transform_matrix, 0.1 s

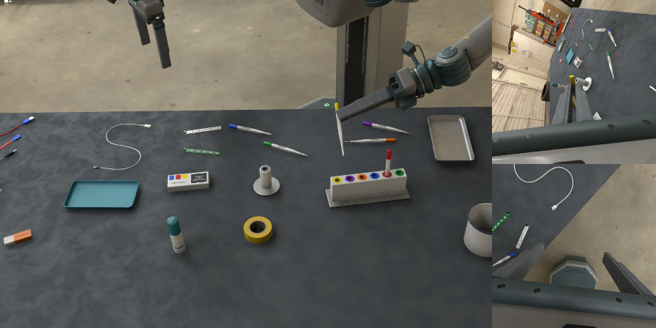R 684 91 164, 0 0 -100, 0 -100 0, 128. L 437 591 157, 88 -33 -33, -45 -41 -79, 8. Camera 1103 1466 1046, -31 -66 -68, -86 49 -9
right matrix: 1.000 -0.001 -0.002 0.684 -0.001 -1.000 -0.002 0.091 -0.002 0.002 -1.000 0.164; gripper: 0.128
left matrix: -0.129 -0.449 0.884 0.437 -0.847 -0.414 -0.334 0.591 0.516 -0.791 -0.327 0.157; gripper: 0.008

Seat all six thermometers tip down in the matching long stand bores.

right matrix: 1.000 -0.001 -0.001 0.684 -0.001 -1.000 -0.001 0.091 -0.001 0.001 -1.000 0.164
left matrix: -0.013 -0.370 0.929 0.447 -0.767 -0.593 -0.246 0.606 0.642 -0.716 -0.276 0.163; gripper: 0.000
